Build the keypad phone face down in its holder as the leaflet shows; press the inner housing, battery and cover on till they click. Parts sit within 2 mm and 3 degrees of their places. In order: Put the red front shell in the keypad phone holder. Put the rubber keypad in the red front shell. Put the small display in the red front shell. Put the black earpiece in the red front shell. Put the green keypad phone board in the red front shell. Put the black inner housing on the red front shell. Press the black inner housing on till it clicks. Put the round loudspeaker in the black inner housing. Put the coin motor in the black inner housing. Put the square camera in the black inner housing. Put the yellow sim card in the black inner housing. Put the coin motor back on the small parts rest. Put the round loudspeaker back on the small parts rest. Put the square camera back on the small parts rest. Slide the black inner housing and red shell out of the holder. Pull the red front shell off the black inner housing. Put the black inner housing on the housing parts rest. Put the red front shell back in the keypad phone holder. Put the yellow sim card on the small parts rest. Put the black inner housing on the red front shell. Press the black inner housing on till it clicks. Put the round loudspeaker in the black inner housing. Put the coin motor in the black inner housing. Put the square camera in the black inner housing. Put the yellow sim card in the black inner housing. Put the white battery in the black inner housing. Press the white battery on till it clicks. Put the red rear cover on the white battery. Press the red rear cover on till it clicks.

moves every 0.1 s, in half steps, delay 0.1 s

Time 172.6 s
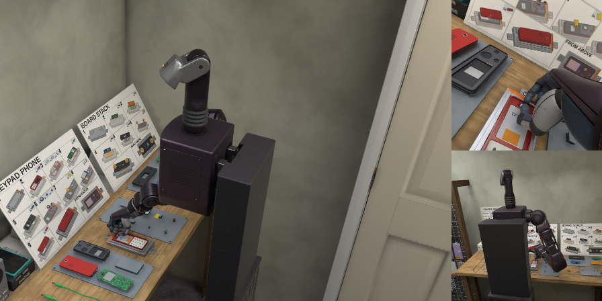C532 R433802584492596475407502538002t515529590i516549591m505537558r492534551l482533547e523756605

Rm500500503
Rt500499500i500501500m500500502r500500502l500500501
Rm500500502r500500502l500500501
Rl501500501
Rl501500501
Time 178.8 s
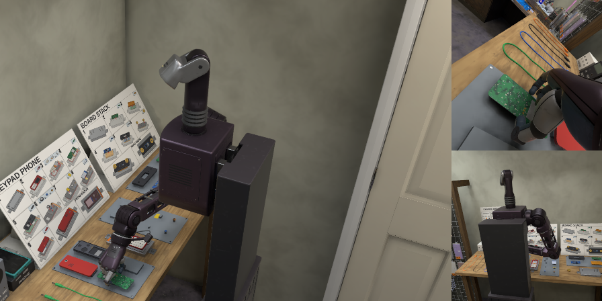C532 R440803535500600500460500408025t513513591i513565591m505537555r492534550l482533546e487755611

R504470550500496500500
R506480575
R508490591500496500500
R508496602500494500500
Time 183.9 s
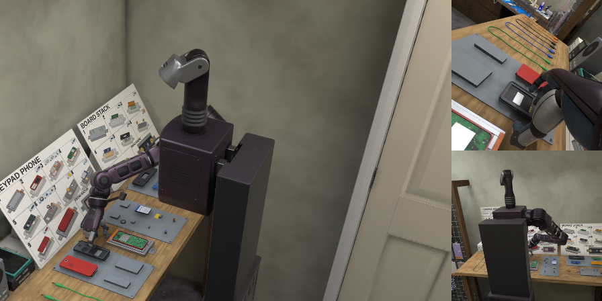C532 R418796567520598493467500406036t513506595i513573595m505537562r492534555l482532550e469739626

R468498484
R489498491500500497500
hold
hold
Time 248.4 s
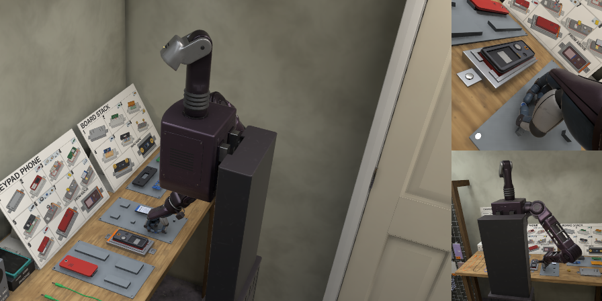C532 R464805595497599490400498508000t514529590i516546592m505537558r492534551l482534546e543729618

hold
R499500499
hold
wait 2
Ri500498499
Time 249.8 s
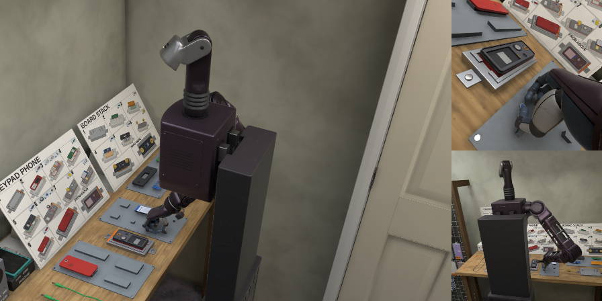C532 R464805595497599490400498508005t515526590i516551592m505537558r492534551l482534546e543729618

Rt500496501
Rt499497501
Rt499497501
hold
R499498499t498492500i499508500m500500501r500500501l500500501
R499488499t498491501m500500503r500500502l500499502
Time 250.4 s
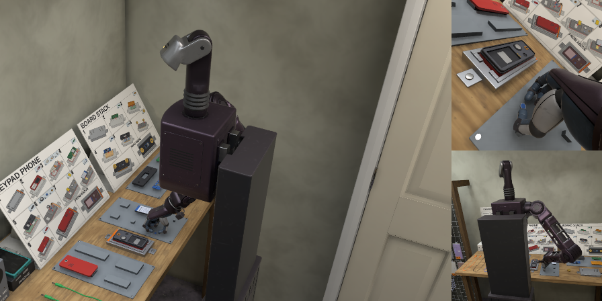C532 R464805595497599490400498508011t515521591i516553592m505537558r492534551l482534546e543729618

R496474499t498492500m500500504r500499502
R480460491500504500500t500501500i499502500r500499502l500499502
R461454480500506500500t501505499m500500502
R438464468501508499500r500500502l500500501
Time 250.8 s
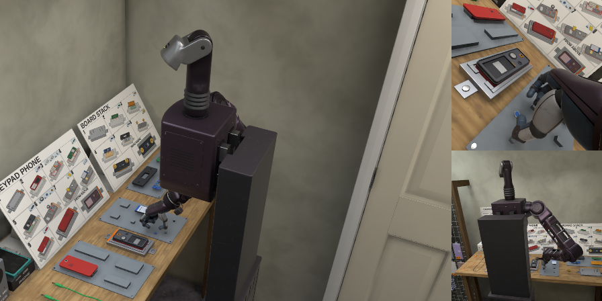C532 R461799594497599490401498510019t513516591i514559592m505537561r492533554l482533549e543728619

R421480460500510497500l500500501
R420492458499510499500
R425498461500508500500
R445502470501506499500
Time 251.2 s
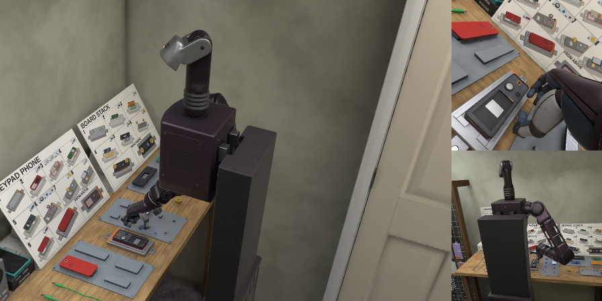C532 R444795585497599490402499518015t514520590i514559592m505536562r492534555l482532550e530740609

R463504480500504500500
R480504489
hold
hold
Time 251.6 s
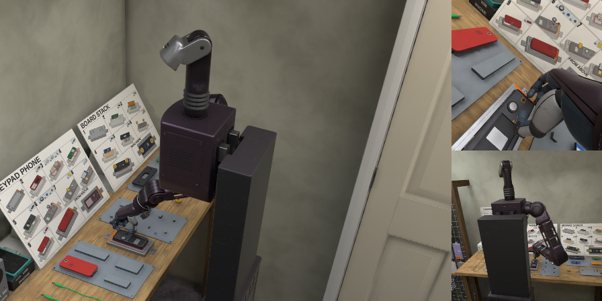C532 R439796582497599490402499519015t514520590i514559592m505536562r492534555l482532550e526743606

hold
hold
R497508491
R497516483
R497518483
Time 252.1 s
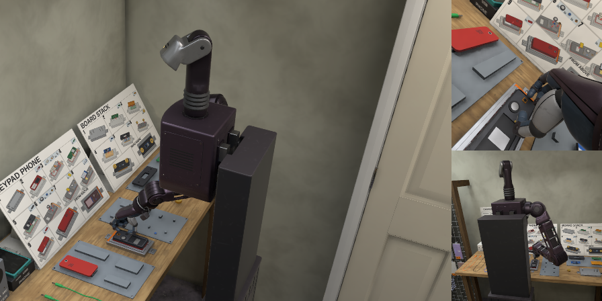C532 R439797581497599490402499519015t514520590i514559592m505536562r492534555l482532550e526743605

R499518490
R499516496
R499512499
hold
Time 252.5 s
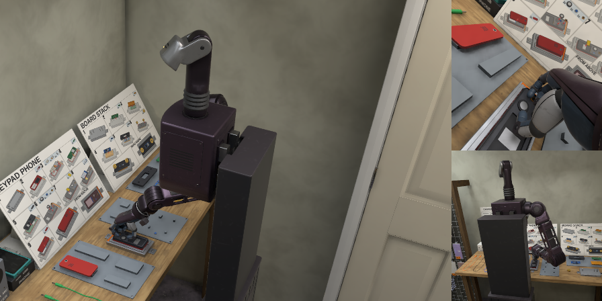C532 R439801579497599490402499519015t514520590i514559592m505536562r492534555l482532550e525744602

hold
hold
R499502499
hold
R499502499
R499504499
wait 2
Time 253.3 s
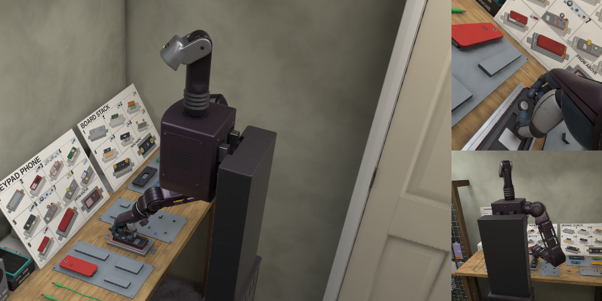C532 R439801580497599490402499519015t514520590i514559591m505536562r492534555l482532550e525744602

Rt500504500i500495500
R500502497
hold
R499502499t501503500i501495500
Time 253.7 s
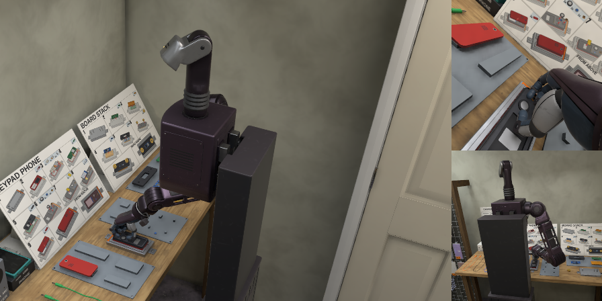C532 R439801579497599490402499519010t514522590i515555591m505536562r492534555l482532550e525744602

hold
Rt500502500i500495500
Rt500499500i500499500
Rt500501500i500498499m500500498r500500498l501501499
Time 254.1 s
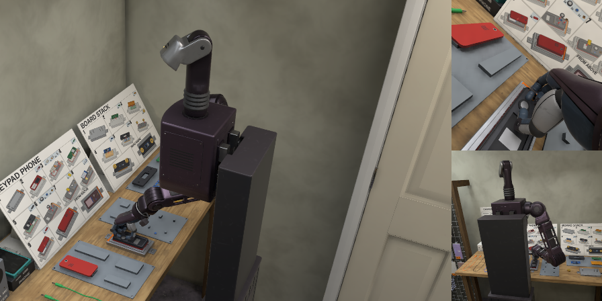C532 R439801579497599490402499519008t514524590i515552592m505536562r492534555l482532550e525744602

Rt500501499l501501498
Rt500502499i500497499m500500497r500500497
Rl500500498
hold
Rm500500498r499501499
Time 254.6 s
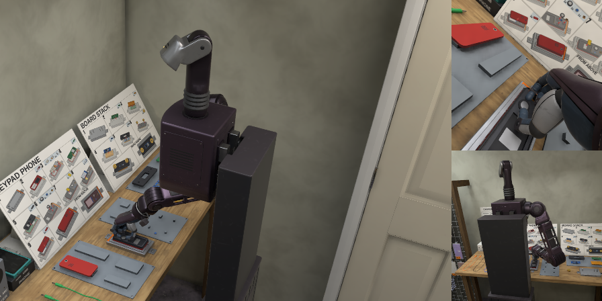C532 R439801579497599490402499519007t514524590i515552592m505536559r492534552l482533547e525744602

hold
R499496499
R500490500
R504484504
R511484509500498500500
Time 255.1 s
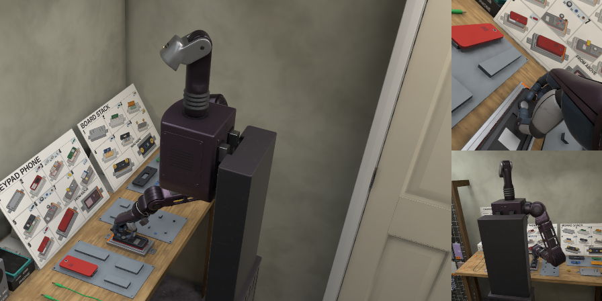C532 R439800580497599490402499519007t515524590i515552592m506536557r491534552l482533547e526744603

R522492520500496500500
R531496529500496500500
R538500536500494500500
R541500539501492499500
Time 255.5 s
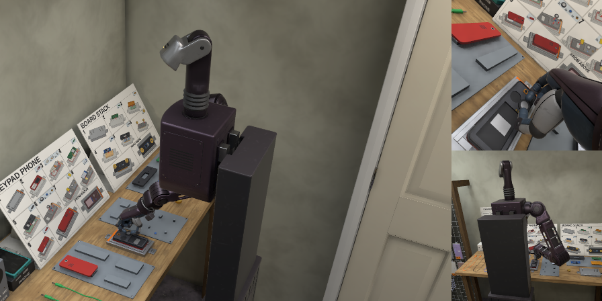C532 R445798585497599490401499517007t515524590i515552592m506536557r491534552l482533547e532739610

R544500539501494499500
R544500539500494500500
R542500537500494500500
R541502539500494500500
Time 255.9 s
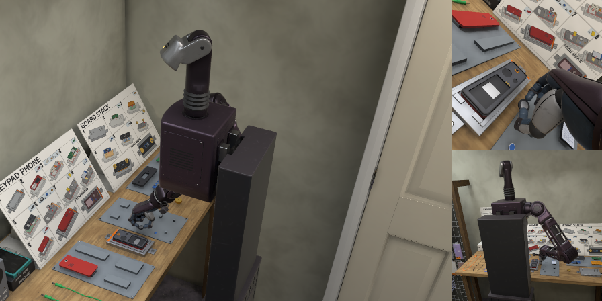C532 R454798593498599490401499511007t515524590i515552592m506536557r491534552l482533547e538731619

R541504539500492500500
R542506540500492500500
R542510537499494499500
R537518531500494500500
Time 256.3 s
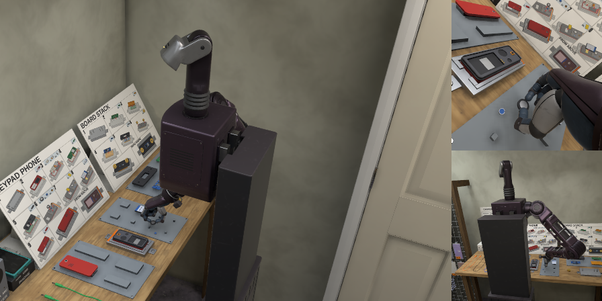C532 R464799602498599489400499506007t515524590i515552592m506536557r491534552l482533547e543722627

R527526524501494499500
R515528516501496499500
R506524506
R499518499
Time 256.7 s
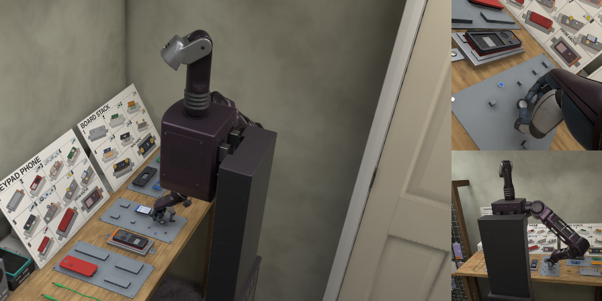C532 R469803607499599490400499503007t515524590i515551592m506536557r491534552l482533547e543720628

R497508497
hold
hold
hold
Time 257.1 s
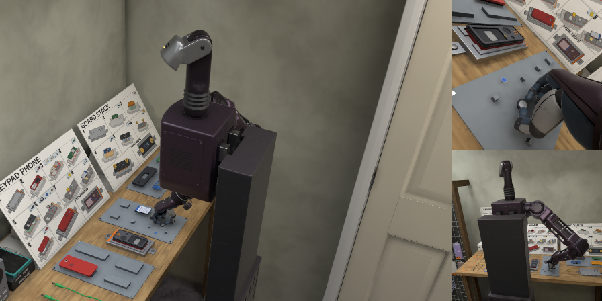C532 R469806607499599490400499503007t515524590i515551592m506536557r491534552l482533547e543721627

hold
R499502499
hold
R499502499
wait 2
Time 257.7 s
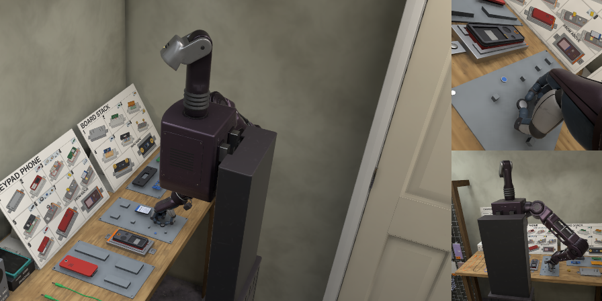C532 R469806607499599490400499503007t515524590i515551592m506536557r491534552l482533547e543721627

Rt500501500r500500499
Ri500499500r500500499
Rt500499500i500501500r500500501
Rt500496500i500504500r500500501
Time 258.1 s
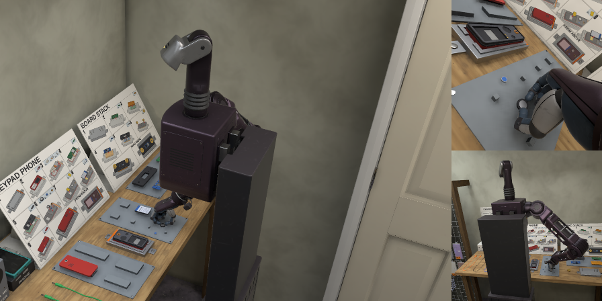C532 R469806607499599490400499503007t515524590i515551592m506536557r491534551l482533547e543721627

hold
Rt500499500i500505500m500500502r500500501l500500501
Rm500500504r500500502
Rl500500501
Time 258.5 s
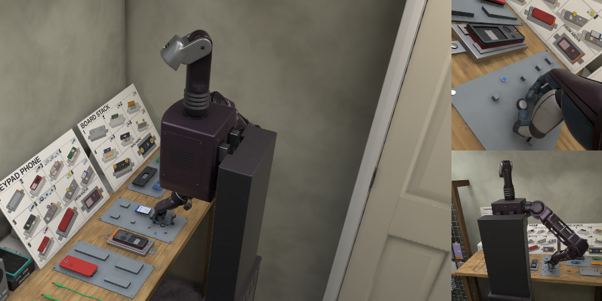C532 R469806607499599490400499503012t514521590i515556592m505536558r491534553l482533547e543722627

Rm500500503r500500502l500500501
Rl500500501
Rl500500501
R499498499500498500500t500505500i500495500r500500501l501500502
R497482497500494500500
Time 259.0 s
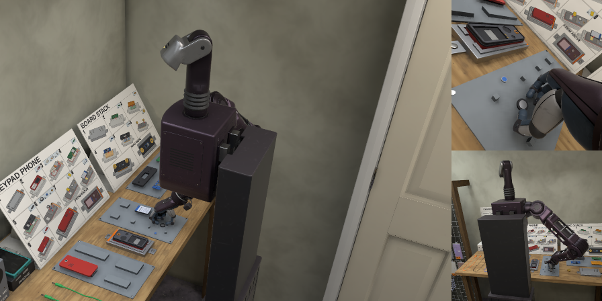C532 R469806607499599490400499503012t514522590i515558592m505536562r492534555l482533549e543722627

R494464497500486500500t500502500i500498499
R483458491500476500500t501509496i502491495m500500498r500500498l500500499
R470462484500466500500t500500499i500496498m499500500r500500499l500500499
R461472477500462500500t501508496i502489495m500500499r500500498l500500498
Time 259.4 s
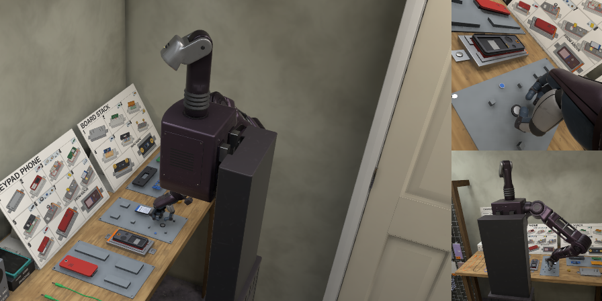C532 R467799605500599490401499489001t515530589i516549589m505536561r492534555l482533550e537715637

R454480473499462499500t500499501i500499501m500500501r500500501l500499500
R452488471499462499500t500497502i499505503l500500501
R451494470500460500500
R451498470499460501500
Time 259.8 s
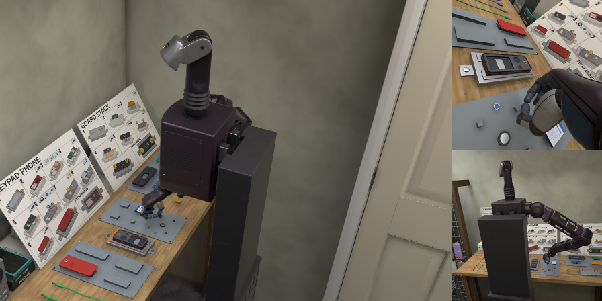C532 R457795600503599490408499461001t515529589i516549591m505536562r492534555l482533550e521715645

R451500470499462499500
R451500470499462499500
R451498470500462500500
R449498471500462500500
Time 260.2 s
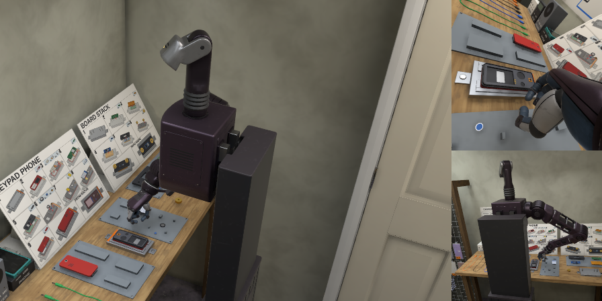C532 R447795594506599491423499437004t515527590i515552591m505536562r492534555l482533550e502715647

R451498470500462500500
R451498470500462500500
R452500469500462500500
R456502470500464500500
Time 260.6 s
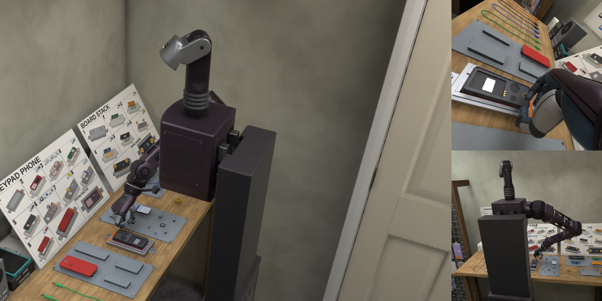C532 R437795588508599493444499417004t515527590i515552591m505536562r492534555l482533550e484715645

R465504476500468500500
R479504484500482500500e468504484
R493500493500494500500e487498496
Re497498500
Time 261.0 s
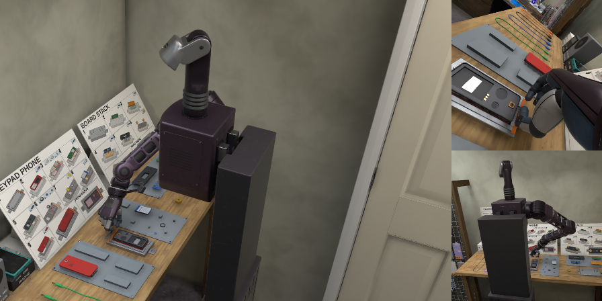C532 R430796584509599495460499409004t515527590i515552591m505536562r492534555l482533550e477716641

hold
R503500497
R509506494
R517512492
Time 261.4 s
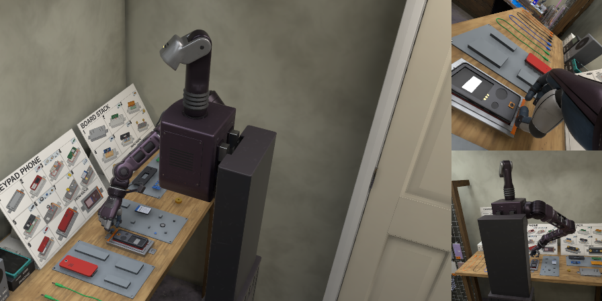C532 R431796584509599495460499408004t515527590i515552591m505536562r492534555l482533550e477716641

R517516492
R511518494
R506516497
R500510497
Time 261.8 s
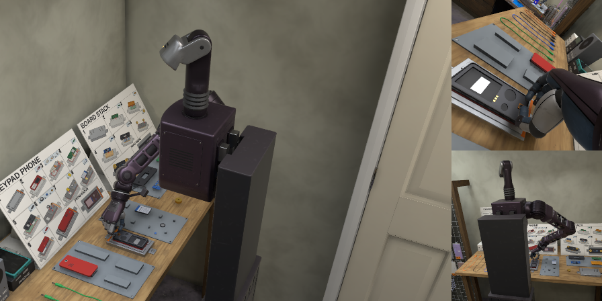C532 R434800583509599495460499408004t515527590i515552591m505536562r492534555l482533550e478718640

R500506497
hold
hold
hold
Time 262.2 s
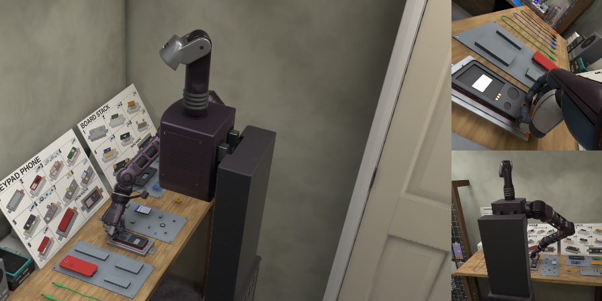C532 R434801583509599495460499408004t515527590i515552591m505536562r492534555l482533550e478718640

hold
hold
R501498499
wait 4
R500502497
hold
R500502497
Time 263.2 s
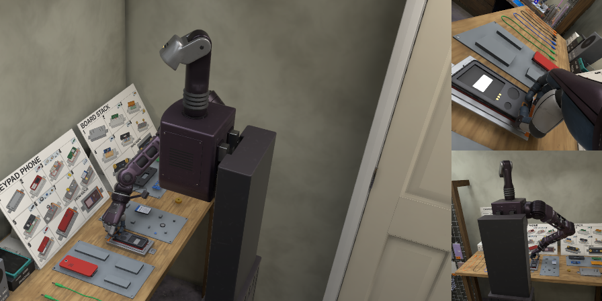C532 R434801583509599495460499408004t515527590i515552591m505536562r492534555l482533550e478718640

hold
hold
Rt499505501i500496501
hold
R500502500t500504500i500495500
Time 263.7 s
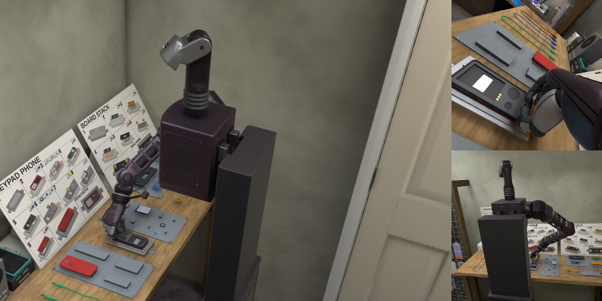C532 R434801583509599495460499408001t514529590i515550592m505536562r492534555l482533550e478719640

Rt500499500i500495500
Ri501495500
R500502497500500500500t500501499i500498499
Rt500503499m500500498r500500498l500500498
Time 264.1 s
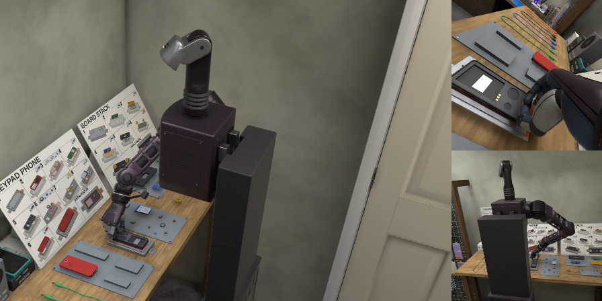C532 R434801583509599495460499408000t514528591i516546592m505536562r492534555l482533550e478719640

Rt500504499i500498499
Rm500500497r500500497
Rl501500498
hold
R501500499
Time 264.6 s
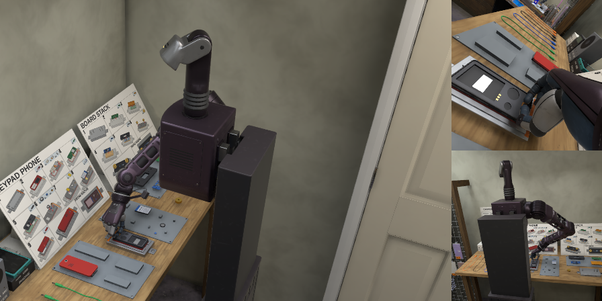C532 R434801583509599495460499408000t514529591i515547592m505536559r492534552l482533548e478719640

R501496499
R501490499m500500499r500501499
R504486504
R511484511
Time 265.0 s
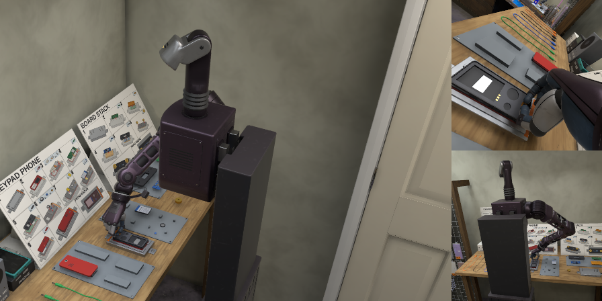C532 R434800583509599495460499408000t514529591i515547592m505536558r492534552l482533547e479718641

R522488523
R531494534
R539500543
R543500547
